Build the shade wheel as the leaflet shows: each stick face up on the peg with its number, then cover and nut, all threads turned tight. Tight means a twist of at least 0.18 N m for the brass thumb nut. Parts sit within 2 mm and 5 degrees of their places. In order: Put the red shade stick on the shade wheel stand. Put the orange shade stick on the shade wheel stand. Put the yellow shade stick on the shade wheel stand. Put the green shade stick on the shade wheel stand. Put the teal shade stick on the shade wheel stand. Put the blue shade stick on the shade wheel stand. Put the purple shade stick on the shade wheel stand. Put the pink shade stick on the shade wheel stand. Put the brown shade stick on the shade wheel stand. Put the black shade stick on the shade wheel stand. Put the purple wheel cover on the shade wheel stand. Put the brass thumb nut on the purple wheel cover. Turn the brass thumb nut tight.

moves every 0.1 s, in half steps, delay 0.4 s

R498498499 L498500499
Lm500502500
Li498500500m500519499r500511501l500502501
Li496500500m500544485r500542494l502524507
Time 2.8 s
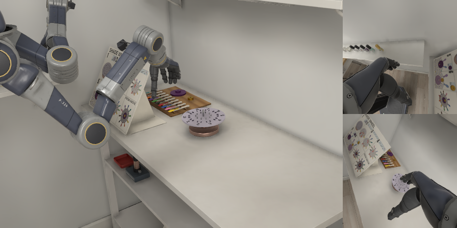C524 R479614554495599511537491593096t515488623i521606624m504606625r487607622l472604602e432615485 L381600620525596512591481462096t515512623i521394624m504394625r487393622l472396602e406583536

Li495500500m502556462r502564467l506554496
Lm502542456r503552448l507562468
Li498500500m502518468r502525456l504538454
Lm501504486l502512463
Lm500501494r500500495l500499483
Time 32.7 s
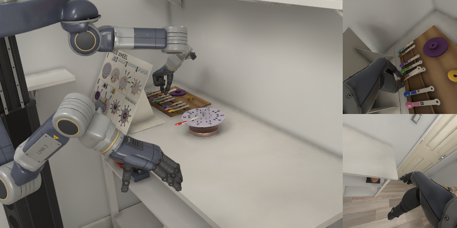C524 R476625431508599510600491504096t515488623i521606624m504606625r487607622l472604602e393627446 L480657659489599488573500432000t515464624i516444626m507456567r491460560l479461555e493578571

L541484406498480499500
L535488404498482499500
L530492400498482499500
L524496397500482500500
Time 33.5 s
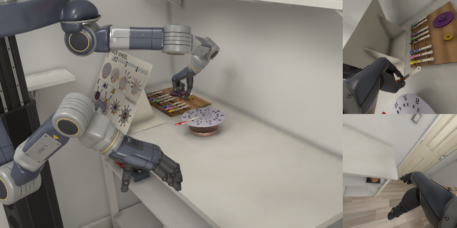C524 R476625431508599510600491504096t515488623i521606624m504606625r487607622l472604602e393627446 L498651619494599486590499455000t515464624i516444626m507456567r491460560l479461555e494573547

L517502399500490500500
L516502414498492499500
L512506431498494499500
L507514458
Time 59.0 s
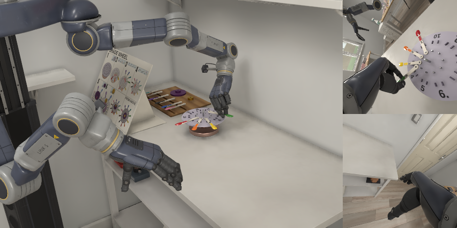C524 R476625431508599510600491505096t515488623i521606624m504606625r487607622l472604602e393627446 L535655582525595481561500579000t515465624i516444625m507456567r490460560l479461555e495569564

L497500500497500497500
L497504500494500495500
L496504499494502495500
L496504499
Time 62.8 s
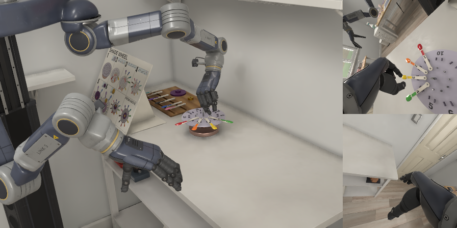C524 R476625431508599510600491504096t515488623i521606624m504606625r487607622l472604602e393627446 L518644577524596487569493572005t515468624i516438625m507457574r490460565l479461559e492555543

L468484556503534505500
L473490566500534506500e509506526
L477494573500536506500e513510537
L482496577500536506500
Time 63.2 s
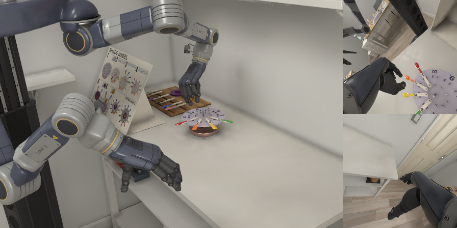C524 R476625431508599510600491505096t515488623i521606624m504606625r487607622l472604602e393627446 L506637579517598492583490555005t515468624i516438625m507457574r490460566l479461559e489552536

L484498581499534504500
L483500585498534506500
L482504589498534506500
L481506594499534504500
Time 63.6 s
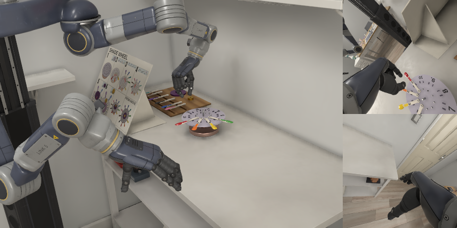C524 R476625431508599510600491505096t515488623i521606624m504606625r487607622l472604602e393627446 L499634594511599490595493531005t515468624i516438625m507457574r490460566l479461559e491553541

L479506595499534504500
L478506597499534504500
L475508597500532503500
L472510594500532503500
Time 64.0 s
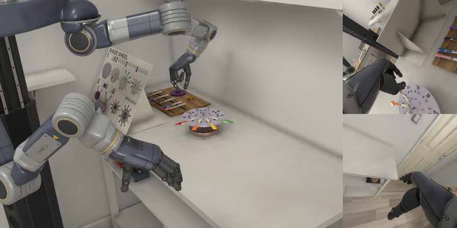C524 R476625431508599510600491504096t515488623i521606624m504606625r487607622l472604602e393627446 L495635615502599485600498501005t515468624i516438625m507457574r490460566l479461559e494559556

L469512595499530502500
L466514595500530500500
L463514592503530500500
L460516590501528498500
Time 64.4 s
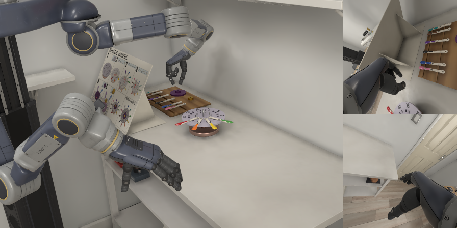C524 R476625431508599510600491504096t515488623i521606624m504606625r487607622l472604602e393627446 L491637635495599484598501479005t515468624i516438625m507457574r490460566l479461559e495563566

L456518589501526498500
L450520586501526498500
L448524582501528498500
L447528581501528498500
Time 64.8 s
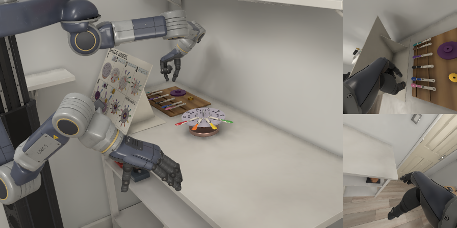C524 R476625431508599510600491504096t515488623i521606624m504606625r487607622l472604602e393627446 L483641658490598485589502454005t515468624i516438625m507457574r490460566l479461559e492568582

L444532575500526497500
L442536571501526496500
L439544566503528497500
L441550560501528498500
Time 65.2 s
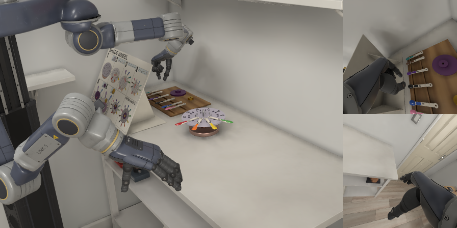C524 R476625431508599510600491504096t515488623i521606624m504606625r487607622l472604602e393627446 L474645676487598486579502438005t515468624i516438625m507457574r490460566l479461559e488571591

L451550548501522498500
L464546533503516497500
L480538514501510498500
L493528502
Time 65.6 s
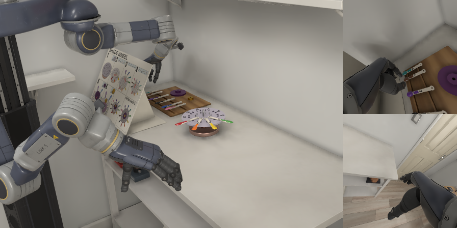C524 R476625431508599510600491504096t515488623i521606624m504606625r487607622l472604602e393627446 L461654692486598488564500423005t515468624i516438625m507457574r490460566l479461559e481576603

L498516499501500498500
hold
L497500500
hold
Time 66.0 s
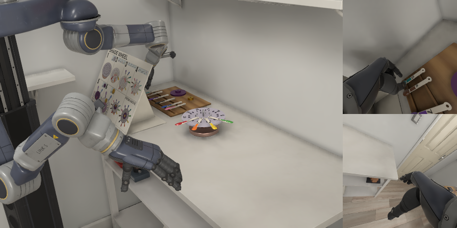C524 R476625431508599510600491504096t515488623i521606624m504606625r487607622l472604602e393627446 L453664700485598490553500415005t515468624i516438625m507457574r490460566l479461559e474582610

hold
L498500499
hold
hold
hold
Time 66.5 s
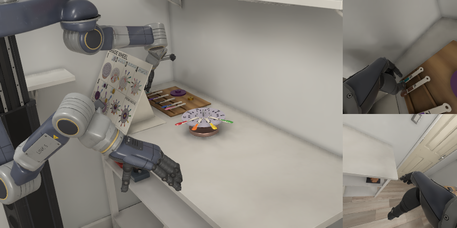C524 R476625431508599510600491504096t515488623i521606624m504606625r487607622l472604602e393627446 L453666700485598491553500415005t515468624i516438625m507457574r490460566l479461559e474583610

L498510499
L497520497500502500500
L496520499
L497514500
L497508500
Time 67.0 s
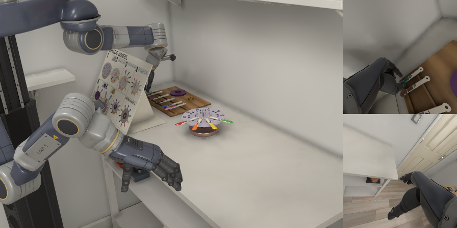C524 R476625431508599510600491504096t515488623i521606624m504606625r487607622l472604602e393627446 L453666700485598491553500415005t515468624i516438625m507457574r490460566l479461559e474583610

hold
hold
hold
Lt500495500i500505500
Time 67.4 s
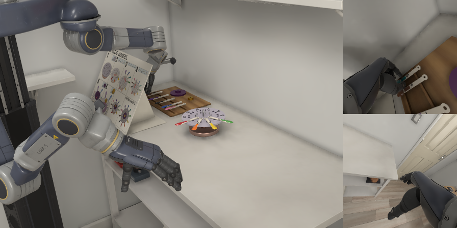C524 R476625431508599510600491504096t515488623i521606624m504606625r487607622l472604602e393627446 L453671700485598491552500415005t515468624i516438625m507457574r490460566l479461559e472586611

hold
Lt500495500i501505500
Li501504500
Lt501496498i501505498m500500499
Lt501494497i501507497m500500497r500500497l501500498
hold
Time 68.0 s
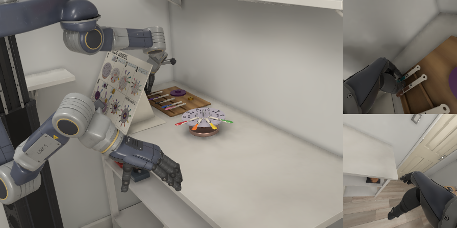C524 R476625431508599510600491504096t515488623i521606624m504606625r487607622l472604602e393627446 L453671700485598491552500415001t515465624i516441626m507457574r490460566l479461559e472587611

Lt501492498i501507498m500500497r500500497l501500497
Lm500500497r500500497l500500497
Lm500500497r500500497
hold
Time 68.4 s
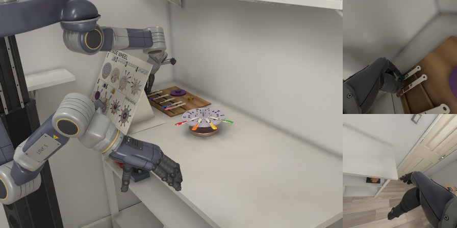C524 R476625431508599510600491504096t515488623i521606624m504606625r487607622l472604602e393627446 L453671700485598491552500415000t515465624i516443625m507457573r490460565l479461559e472587611

Lm500500498l501501500
hold
hold
Ll501500501
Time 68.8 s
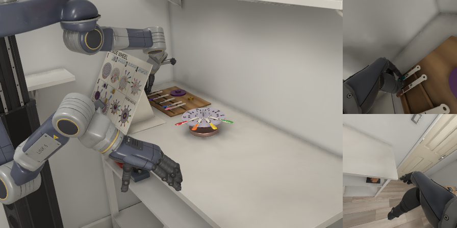C524 R476625431508599510600491504096t515488623i521606624m504606625r487607622l472604602e393627446 L453671700485598491552500415000t515464624i516443626m507457569r490460561l479461555e472587611

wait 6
L497478497
L500458494500498500500e516466493
L514446480501488498500e526462485
L525442464501476498500e532466475
L534448450500468500500
L538458440500464500500
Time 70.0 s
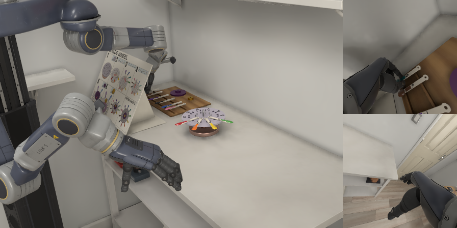C524 R476625431508599510600491504096t515488623i521606624m504606625r487607622l472604602e393627446 L453668700485598491552500415000t515464624i516443626m507457568r490460560l480462556e473585610

L541464433500464500500
L542470426500464500500
L542476420500464500500
L544480417498464499500
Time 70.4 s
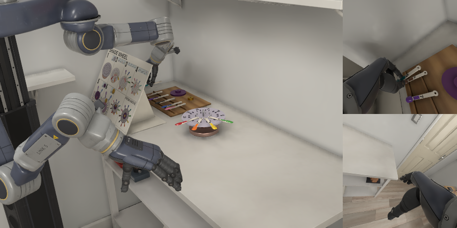C524 R476625431508599510600491504096t515488623i521606624m504606625r487607622l472604602e393627446 L460657691488599489568501426000t515464624i516443626m507457568r490460560l480462556e480577605

L543484416497464497500
L543488413497464497500
L543490413498464499500
L543490416500462497500
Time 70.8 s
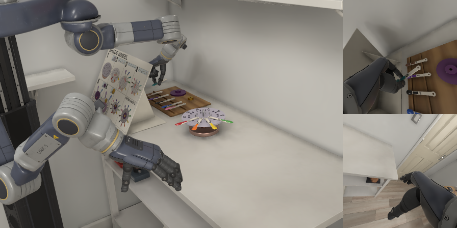C524 R476625431508599510600491504096t515488623i521606624m504606625r487607622l472604602e393627446 L470651674491599487585501448000t515464624i516443626m507457568r490460560l480462556e487574594

L540492419498462496500
L539496423498464496500
L537498426498464496500
L537498429498464496500
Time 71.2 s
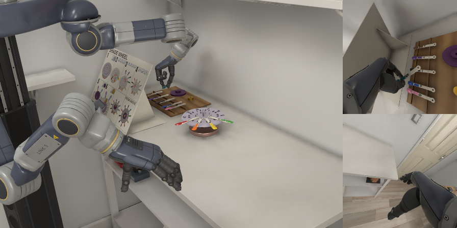C524 R476625431508599510600491504096t515488623i521606624m504606625r487607622l472604602e393627446 L482648653498599486597499477000t515464624i516443626m507457568r490460560l480462556e492570581

L536500436500464494500
L534500442501464496500
L533502446501466496500
L532502451501466496500
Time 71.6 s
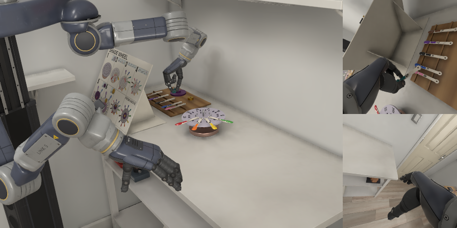C524 R476625431508599510600491504096t515488623i521606624m504606625r487607622l472604602e393627446 L490647638504599486600496501000t515464624i516443626m507457568r490460560l480462556e493568576

L530502455501464496500
L532502459500464497500
L533504465500464497500e499492502
L533504468500464497500e499492504
